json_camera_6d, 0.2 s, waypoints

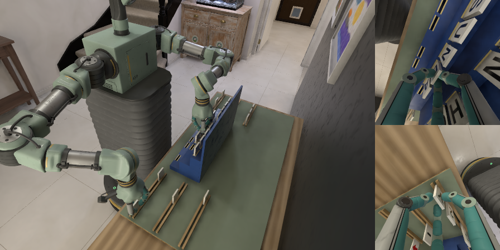R -188 289 770, 0 76 65, -2 -65 76, 20, tips 0 -18 147, 16 9 147, -16 9 147. L 69 19 980, 5 75 66, 86 -37 35, 2, tips 0 8 146, 11 -7 146, -6 -3 146. Base. Camera 804, 4 -74 -67
{"right": {"position": [-0.188, 0.289, 0.770], "rotation": [-1.000, 0.017, -0.016, -0.023, -0.651, 0.759], "gripper": 0.020, "thumb": [0.000, -0.018, 0.147], "index": [0.016, 0.009, 0.147], "middle": [-0.016, 0.009, 0.147]}, "left": {"position": [0.069, 0.019, 0.980], "rotation": [-0.507, -0.549, 0.665, 0.861, -0.365, 0.355], "gripper": 0.002, "thumb": [0.000, 0.008, 0.146], "index": [0.011, -0.007, 0.146], "middle": [-0.006, -0.003, 0.146]}, "base": [0.000, 0.000, 0.000]}

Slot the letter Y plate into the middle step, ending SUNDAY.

{"right": {"position": [-0.188, 0.288, 0.770], "rotation": [-1.000, 0.017, -0.016, -0.023, -0.651, 0.759], "gripper": 0.013, "thumb": [0.000, -0.013, 0.147], "index": [0.011, 0.006, 0.147], "middle": [-0.011, 0.006, 0.147]}, "left": {"position": [0.069, 0.019, 0.980], "rotation": [-0.507, -0.548, 0.666, 0.861, -0.366, 0.354], "gripper": 0.000, "thumb": [0.000, 0.002, 0.143], "index": [0.001, -0.001, 0.141], "middle": [0.002, -0.001, 0.142]}, "base": [0.000, 0.000, 0.000]}
